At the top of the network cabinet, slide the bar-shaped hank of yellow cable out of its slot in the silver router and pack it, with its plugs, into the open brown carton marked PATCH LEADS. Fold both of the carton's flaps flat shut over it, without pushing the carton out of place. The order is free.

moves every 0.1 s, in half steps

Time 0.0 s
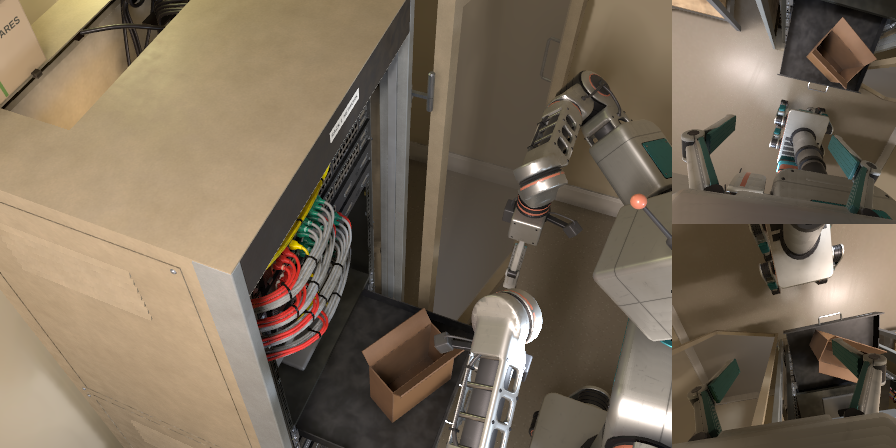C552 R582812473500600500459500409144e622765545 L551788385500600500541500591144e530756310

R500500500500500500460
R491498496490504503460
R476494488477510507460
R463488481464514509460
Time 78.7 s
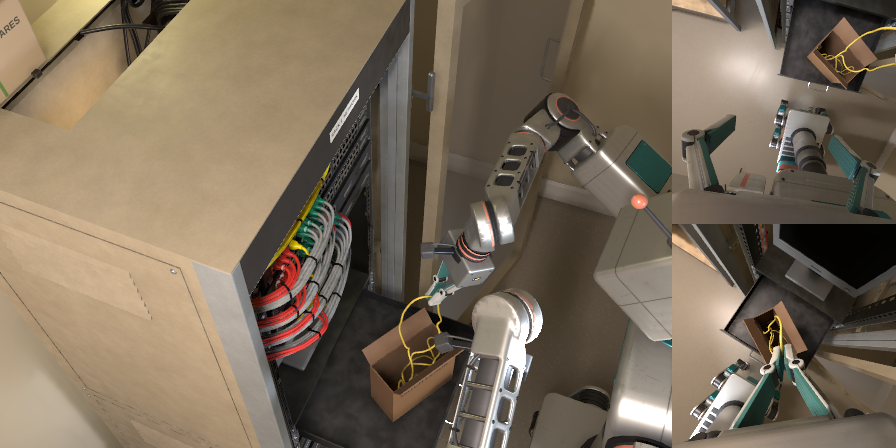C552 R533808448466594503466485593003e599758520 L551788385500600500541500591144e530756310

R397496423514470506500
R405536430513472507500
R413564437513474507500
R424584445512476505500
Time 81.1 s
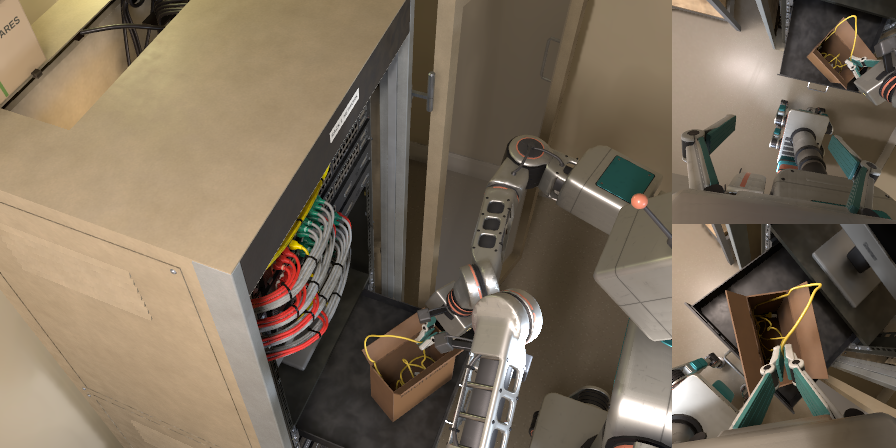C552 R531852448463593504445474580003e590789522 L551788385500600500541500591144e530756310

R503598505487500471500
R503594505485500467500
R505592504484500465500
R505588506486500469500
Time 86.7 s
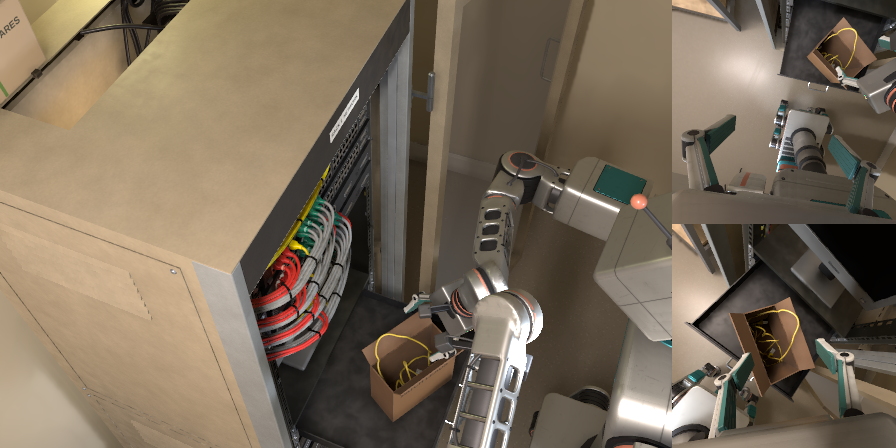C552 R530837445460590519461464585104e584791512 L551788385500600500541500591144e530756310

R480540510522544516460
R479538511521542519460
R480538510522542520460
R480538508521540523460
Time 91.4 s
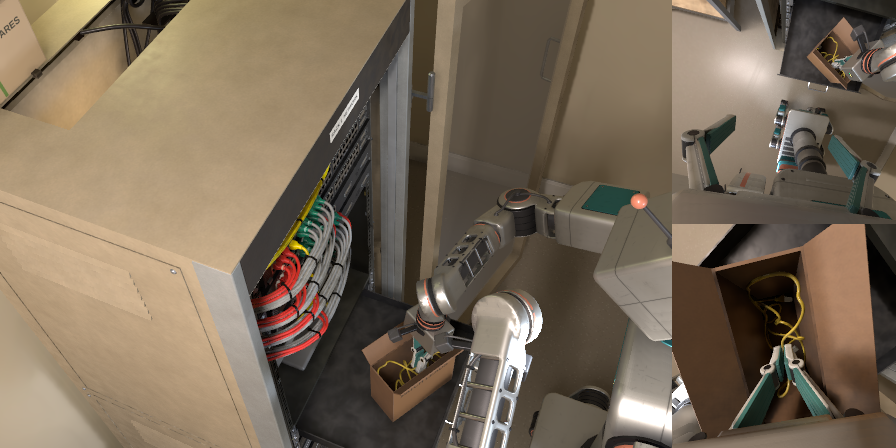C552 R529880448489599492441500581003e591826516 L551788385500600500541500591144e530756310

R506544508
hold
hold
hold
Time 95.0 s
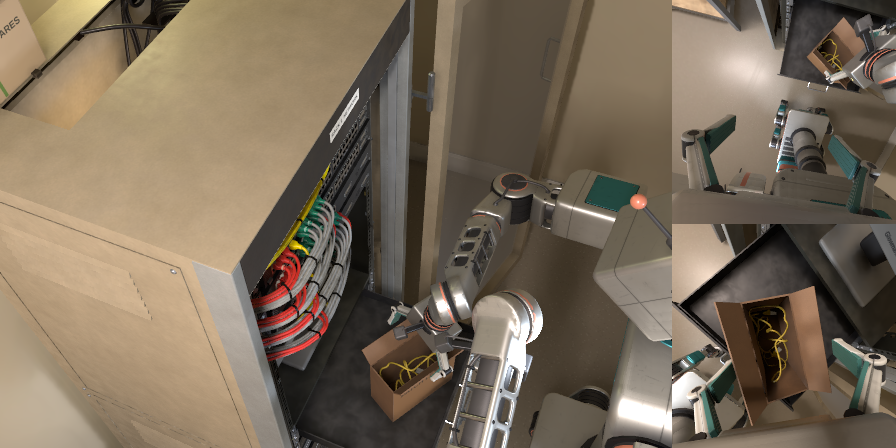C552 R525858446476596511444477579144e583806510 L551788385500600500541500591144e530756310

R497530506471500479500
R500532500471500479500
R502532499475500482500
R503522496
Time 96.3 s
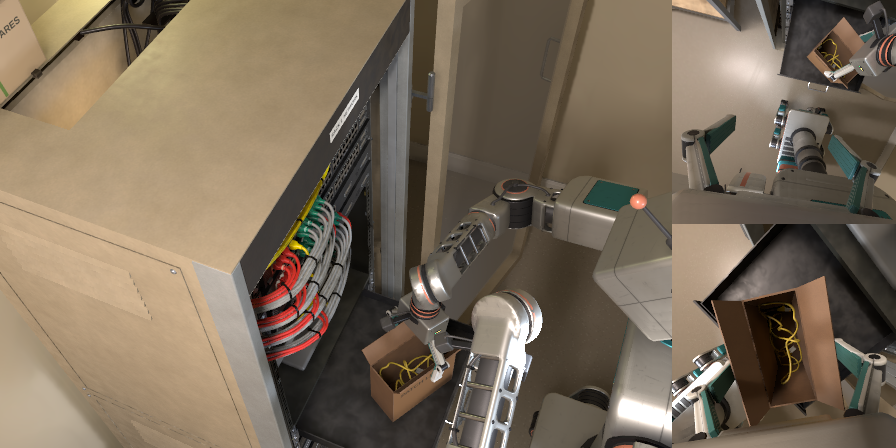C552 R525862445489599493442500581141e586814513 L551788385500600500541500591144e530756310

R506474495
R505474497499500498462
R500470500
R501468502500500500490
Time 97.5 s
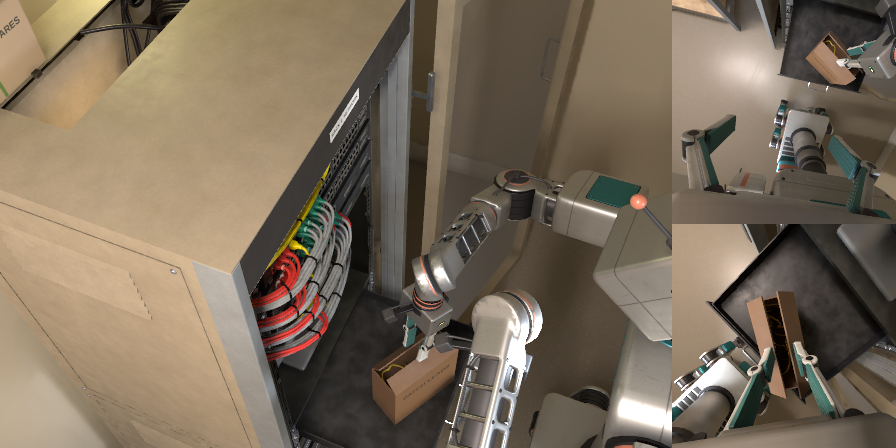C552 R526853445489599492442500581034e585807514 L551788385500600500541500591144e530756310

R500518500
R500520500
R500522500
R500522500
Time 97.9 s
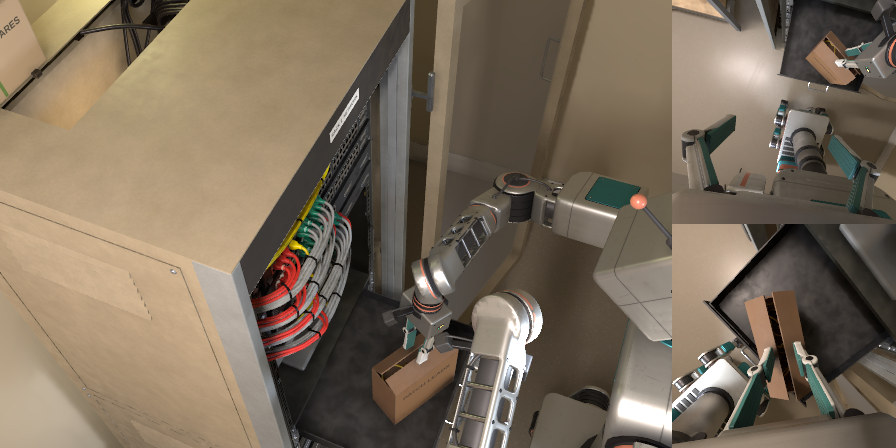C552 R526857445489599492442500582034e585809514 L551788385500600500541500591144e530756310

R500520500
R500518500
hold
hold
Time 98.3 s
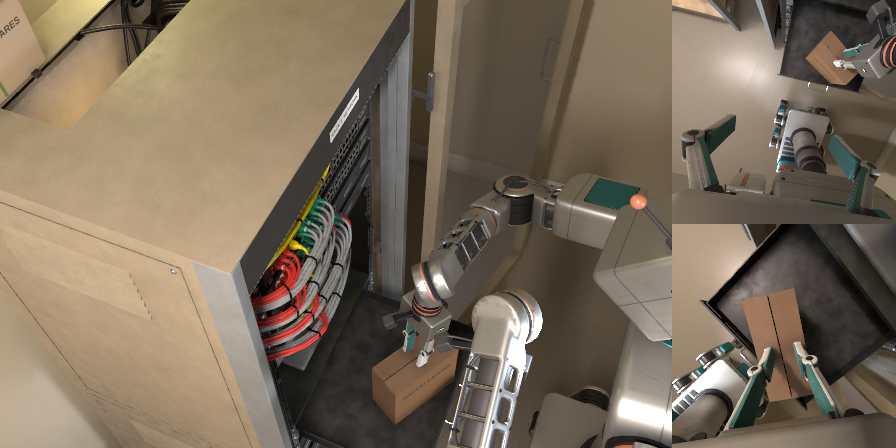C552 R526859445489599492442500582034e586812514 L551788385500600500541500591144e530756310

hold
R500506500
R500510500
hold
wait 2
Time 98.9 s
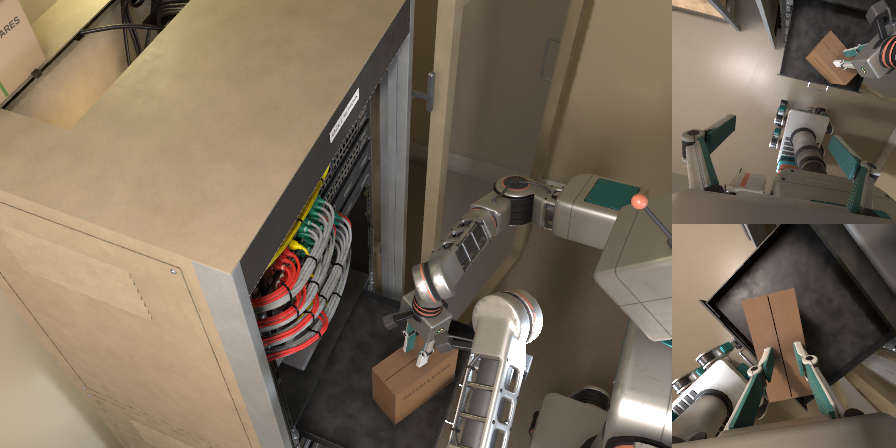C552 R526860445489599492442500582034e586812514 L551788385500600500541500591144e530756310

R500482500504500503500
R504452500507500505540
R515420494512500510540
R532398488514500511540
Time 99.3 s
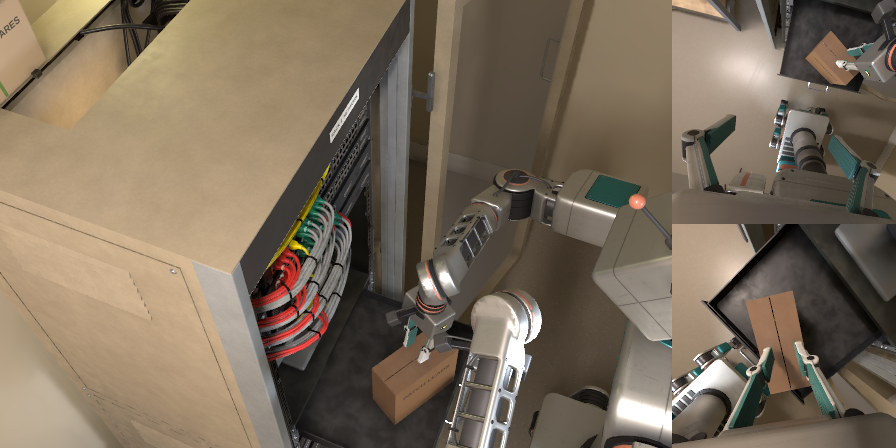C552 R527852444486599497442495581045e585807514 L551788385500600500541500591144e530756310

R550396479514500511540
R561396475517500511540
R569398471517500511533
R570402470516500510500
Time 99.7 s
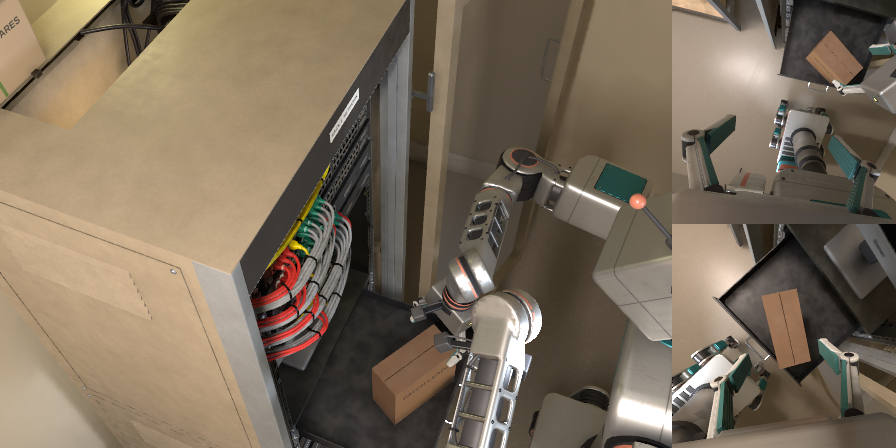C552 R537835440479598506443483580110e584789513 L551788385500600500541500591144e530756310

R552430478
R528462490506500503500
R510488497
hold
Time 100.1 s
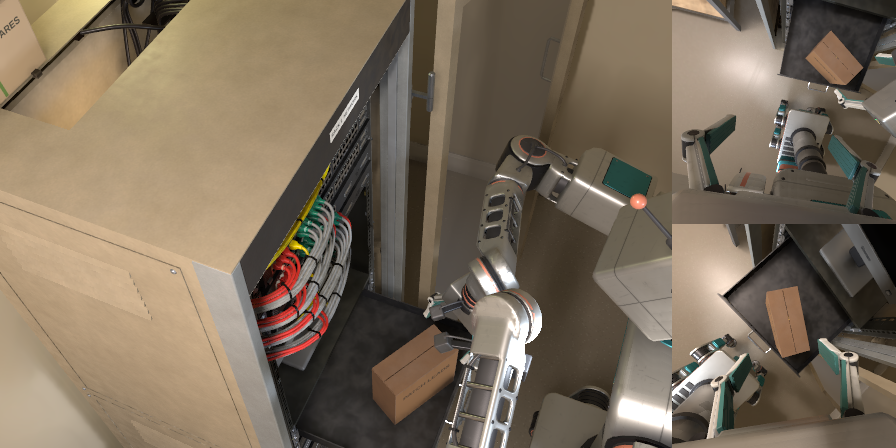C552 R542829438477597509443479580110e585777510 L551788385500600500541500591144e530756310

hold
hold
hold
hold
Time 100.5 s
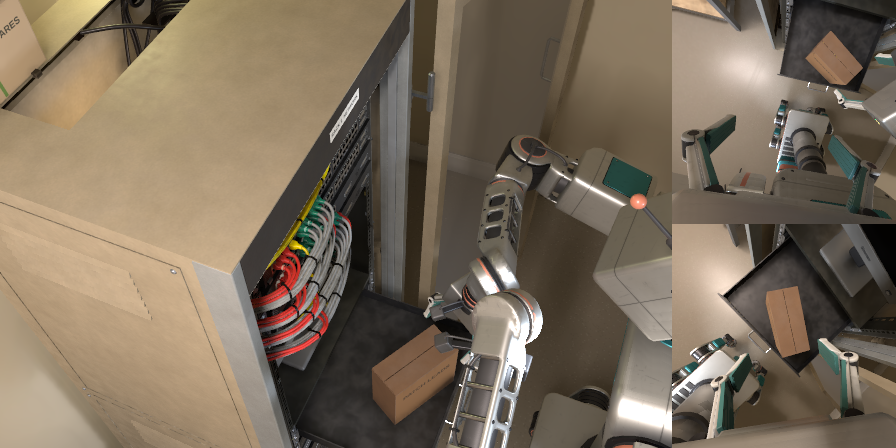C552 R542828438477597509443479580110e585777510 L551788385500600500541500591144e530756310

hold
hold
hold
hold
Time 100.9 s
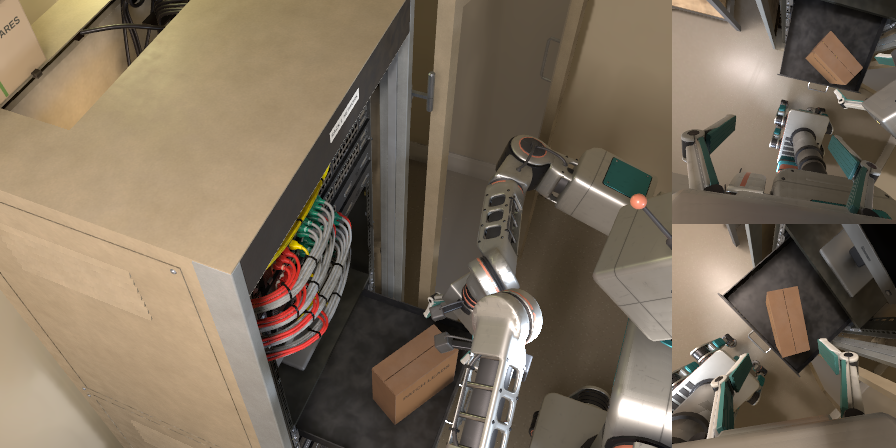C552 R542828438477597509443479580110e585777510 L551788385500600500541500591144e530756310

hold
hold
hold
hold
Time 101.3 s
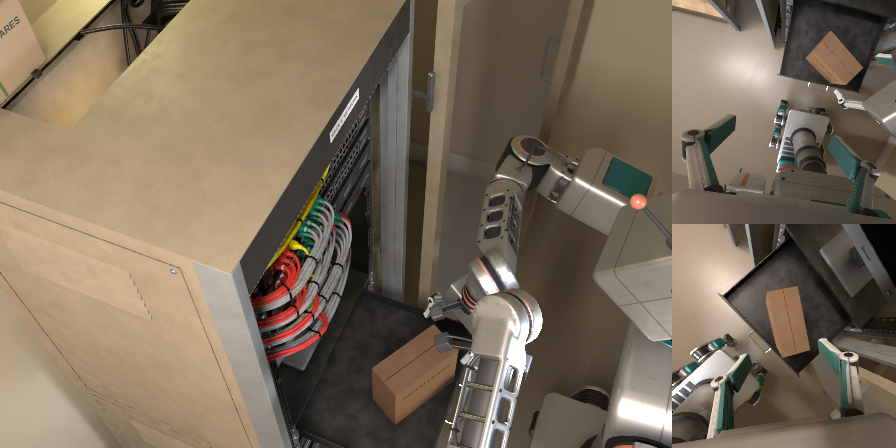C552 R542828438477597509443479580110e585777510 L551788385500600500541500591144e530756310

done
